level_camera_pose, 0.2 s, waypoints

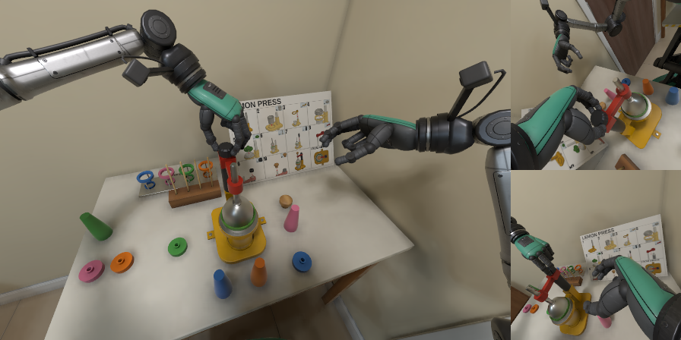R 169 232 316, -82 56 -12, -15 0 99, 53, tips 15 13 125, 23 80 125, 6 80 125, -10 40 66, -21 39 59. L -64 246 340, -2 100 0, -99 -2 16, 28, tips 16 -25 124, 24 -67 125, 6 -68 125, -10 -43 56, -22 -42 51. Base. Camera 525, 1 68 73, 100 -1 0
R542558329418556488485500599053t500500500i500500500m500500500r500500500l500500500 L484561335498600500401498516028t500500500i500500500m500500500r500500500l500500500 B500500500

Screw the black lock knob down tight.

R542558329418556488485501599052t500499500l501500499 L484562335498600499420499559013t499481494i498511497m500509497l501501501
